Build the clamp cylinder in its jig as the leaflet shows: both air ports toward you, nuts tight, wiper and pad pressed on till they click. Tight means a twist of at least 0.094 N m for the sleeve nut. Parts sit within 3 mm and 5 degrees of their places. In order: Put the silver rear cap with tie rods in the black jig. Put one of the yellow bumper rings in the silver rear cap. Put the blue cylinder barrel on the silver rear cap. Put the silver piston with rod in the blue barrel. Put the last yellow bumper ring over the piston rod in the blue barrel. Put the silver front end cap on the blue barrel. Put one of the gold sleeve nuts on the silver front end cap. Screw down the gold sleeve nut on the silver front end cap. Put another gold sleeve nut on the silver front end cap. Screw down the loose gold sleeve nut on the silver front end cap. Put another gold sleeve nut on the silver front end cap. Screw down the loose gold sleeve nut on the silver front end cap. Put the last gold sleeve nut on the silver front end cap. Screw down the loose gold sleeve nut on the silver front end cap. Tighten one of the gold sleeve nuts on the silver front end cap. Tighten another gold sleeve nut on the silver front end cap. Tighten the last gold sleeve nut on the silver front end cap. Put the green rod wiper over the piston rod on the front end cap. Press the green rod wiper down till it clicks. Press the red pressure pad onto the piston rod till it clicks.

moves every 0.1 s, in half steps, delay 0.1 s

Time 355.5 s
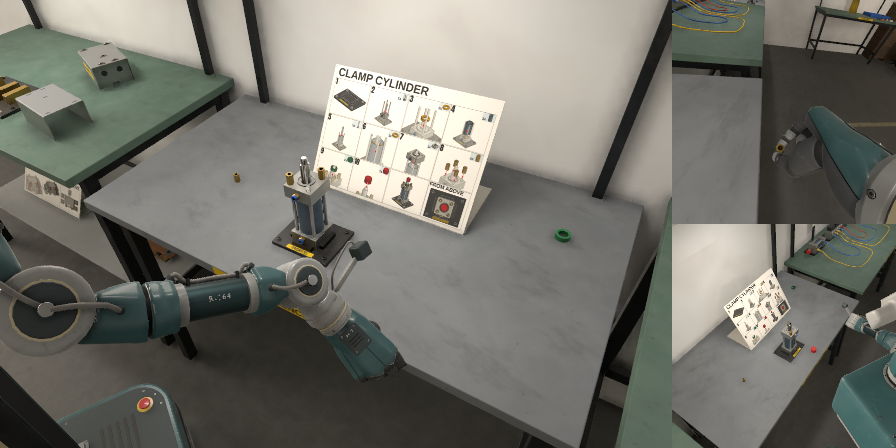C542 R513677358539588526555500416002t516534624i516556625m507545562r490543556l478542551e409605334

Rt501511496
hold
hold
hold
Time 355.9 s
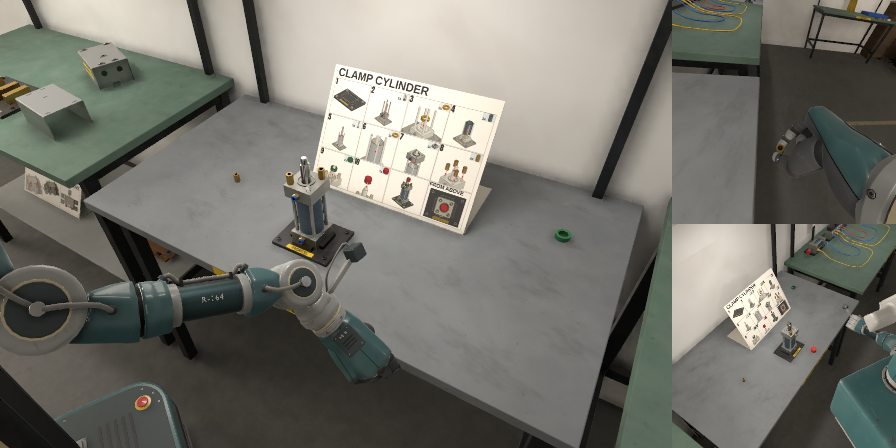C542 R513677358539588526555501416002t516533624i516556625m507545562r490543556l478542551e409605334

hold
hold
hold
hold
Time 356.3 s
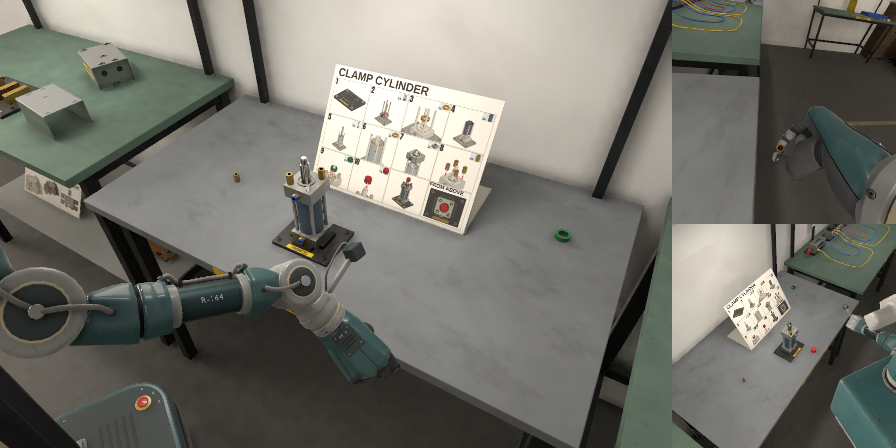C542 R512677358539588526555500416002t516533624i516556625m507545562r490543556l478542551e409605334

hold
R494486506500496500500
R492472514500492500500
R486454530500482500500t500511497
R479440548500470500500
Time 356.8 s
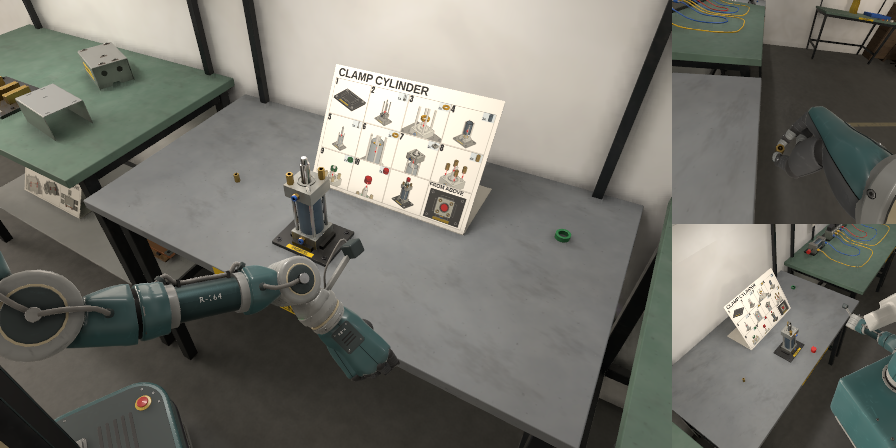C542 R512675359538588527557500418002t516533624i516556625m507545562r490543556l478542551e408605332

R469432569500456502500
R465430585500448502500e503474454
R460436597500440502500e509470462
R460442603500436502500e516468474
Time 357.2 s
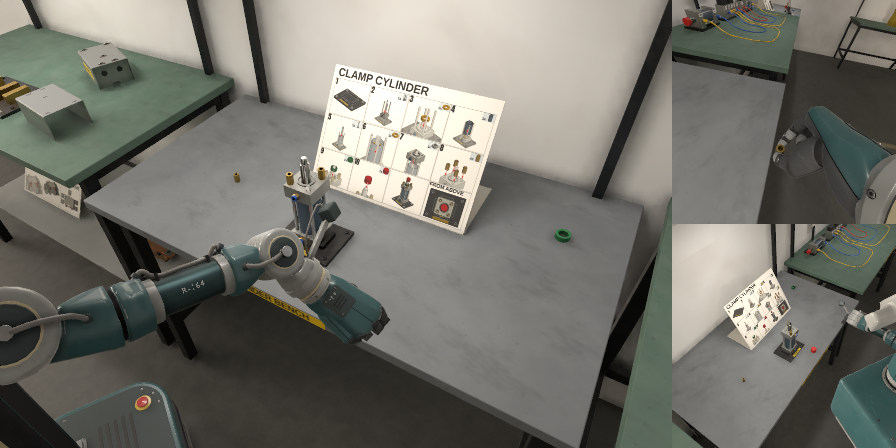C542 R505660375528589537580500439002t515533624i516556625m507545562r490543556l478542551e407600321

R458448607500434502500e520468486
R458450609500434502500e526468496
R458454609500434502500e532468507
R458458609500434502500e538470517
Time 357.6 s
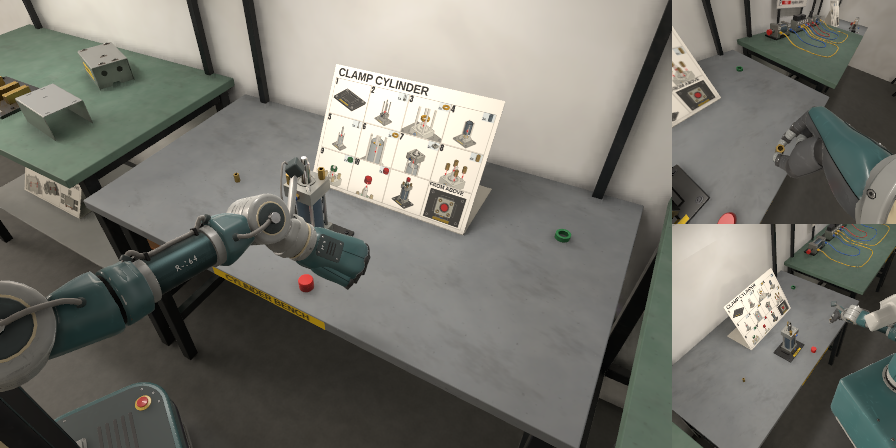C542 R497650396508589544598501480002t515533624i516556625m507545562r490543556l478542551e412594320

R460460609500434502500e540472529
R460462611502434502500e541474541
R460466613502434500500e543476553
R458472611500434500500
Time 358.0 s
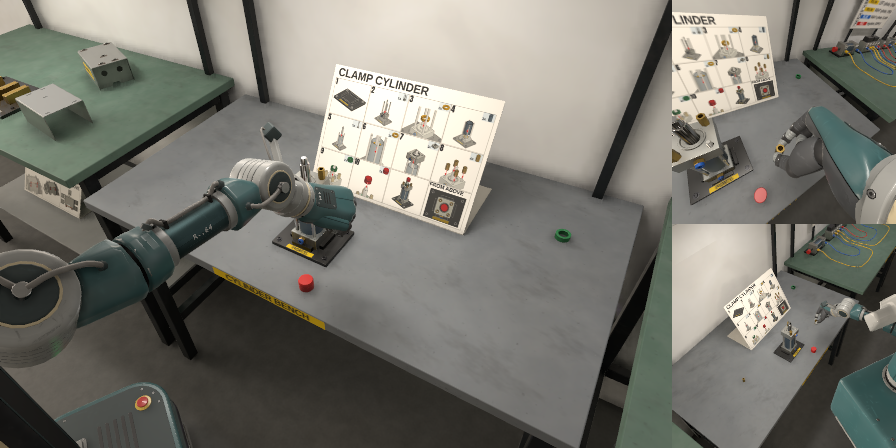C542 R489644415489589543598502520002t515533624i516556625m507545562r490543556l478542551e418590325

R462476603500440500500
R467482589500448500500
R475492564500462500500
R483496540500476500500
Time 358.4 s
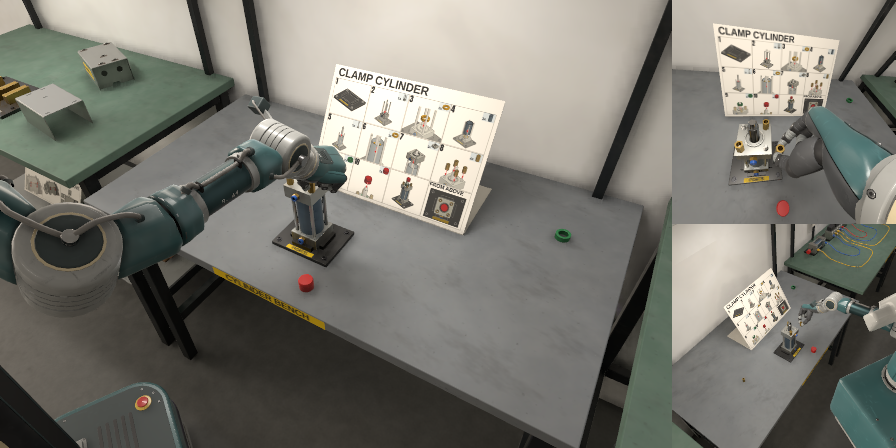C542 R481640435473590535582502558002t515533624i516556625m507545562r490543556l478542551e425588338

R490500518500488500500
hold
hold
hold
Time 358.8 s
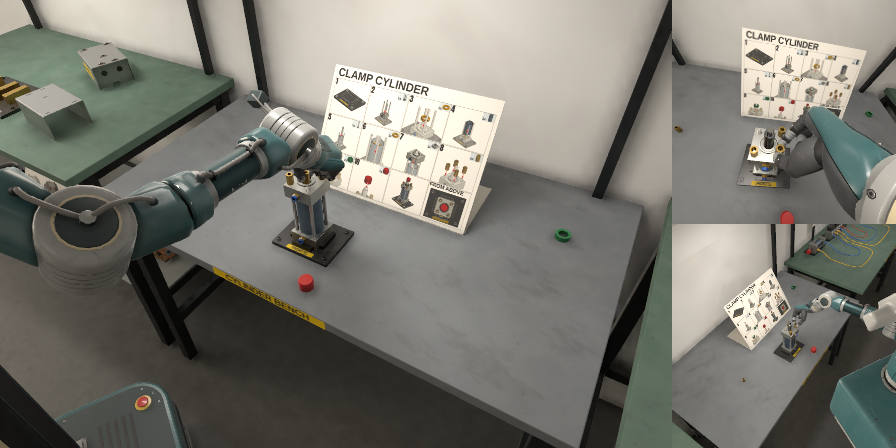C542 R479640440469590532574502567002t515533624i516556625m507545562r490543556l478542551e426588343

hold
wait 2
R498500502
hold
hold
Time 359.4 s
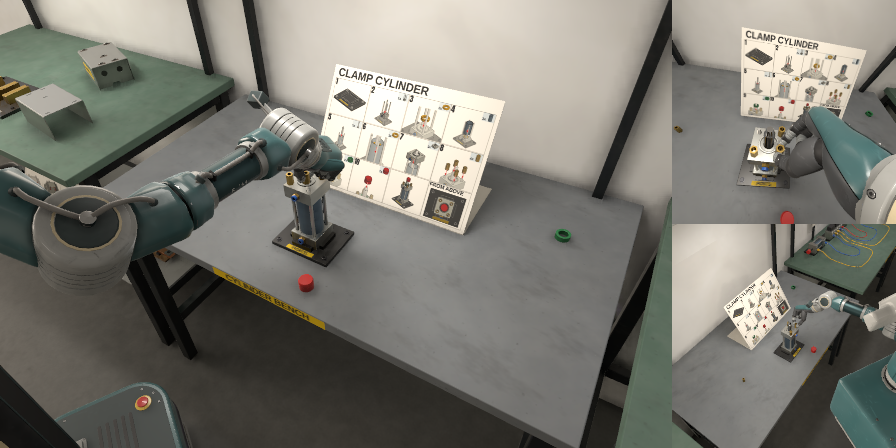C542 R479640441469590532575502567002t515533624i516556625m507545562r490543556l478542551e426588344

hold
R498500500
R498504500502502498500
R498510500504502496500
R498514498506500496500
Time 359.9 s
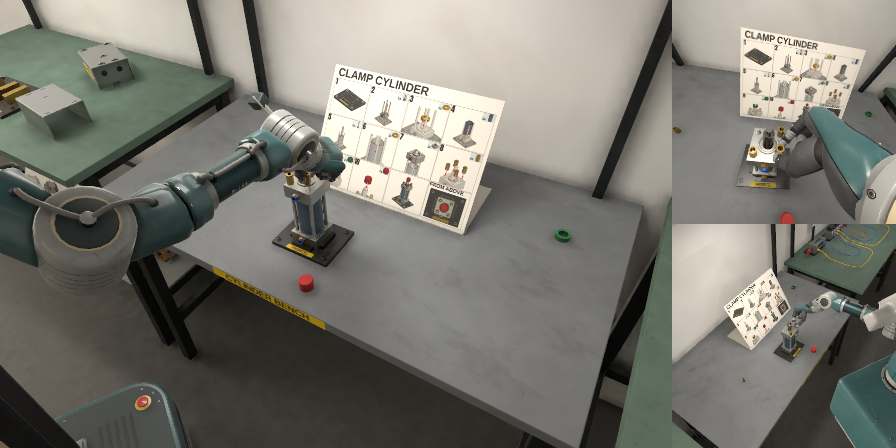C542 R479641441470589533575501566002t515533624i516556625m507545562r490543556l478542551e425589343

R500512498
R498512500
R496508502
R496506502
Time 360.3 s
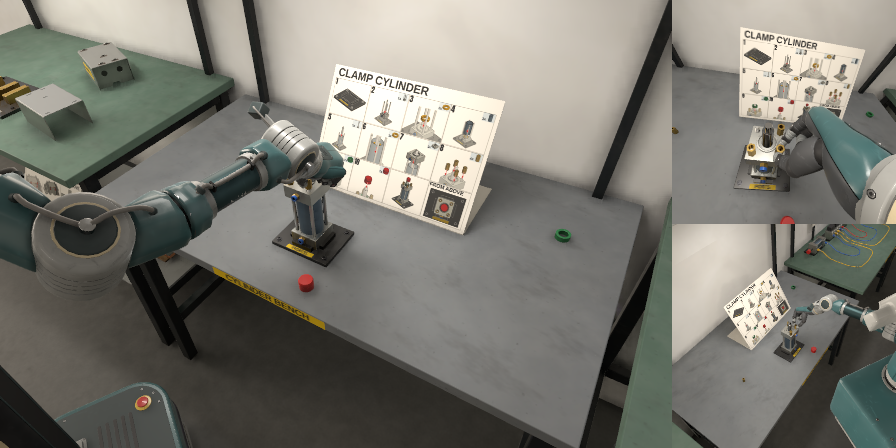C542 R480643440471589535575499566002t515533624i516556625m507545562r490543556l478542551e424590344

hold
hold
hold
R494504500498528500500e484518488
R492502498498556500500e464544483
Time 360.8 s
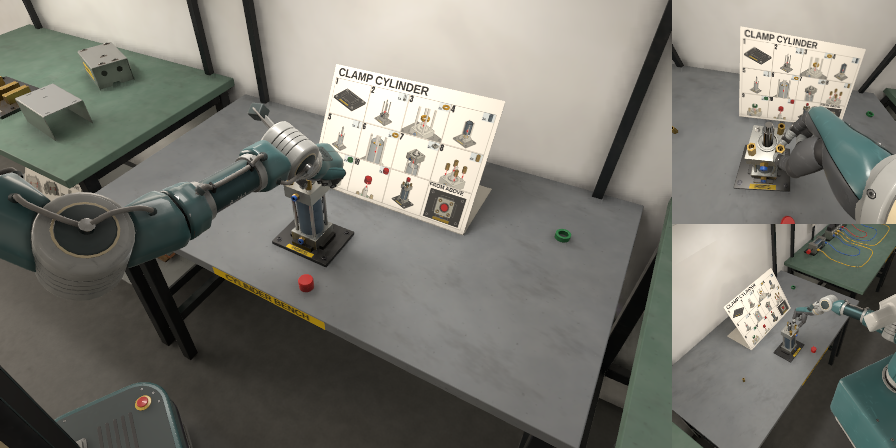C542 R480644440471589535575499566002t515533624i516556625m507545562r490543556l478542551e424590344

R488502498500572500500e450560487
R488502498500578500500e448564507
R488502500500584498500e450562527
R488502500500590498500
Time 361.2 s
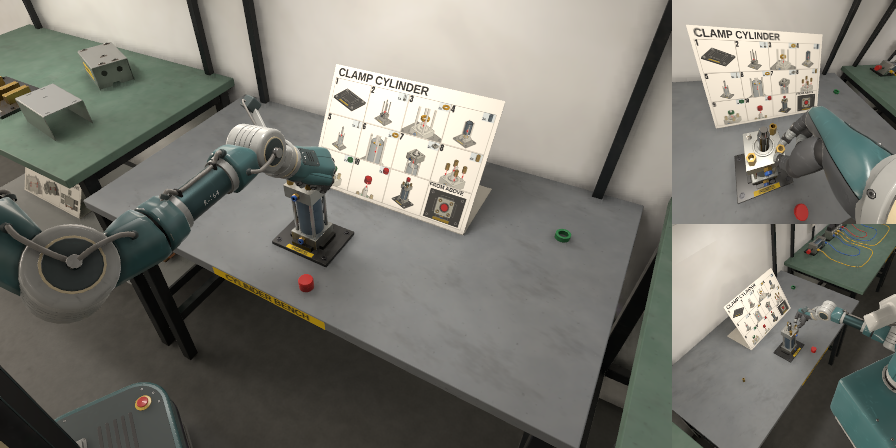C542 R479644440487589544596500529002t514534624i516556625m507545562r490543556l478542551e416600342

R488500502500594498500
R490500502500570498500
R494500502500536498500
hold
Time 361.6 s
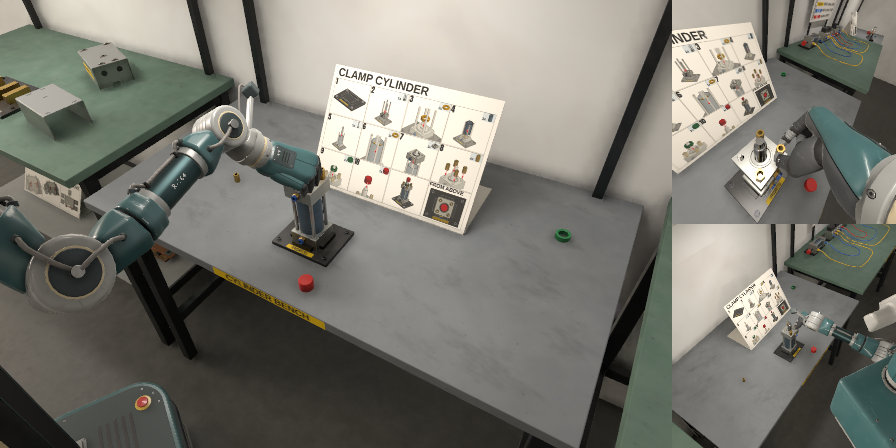C542 R479644440515589544595499470002t514534624i516557626m507545562r490543556l478542551e406611354

Rt504511497
hold
R498500502498494502500t502507498i501493498
R498500502498482504500t499501500i500499500
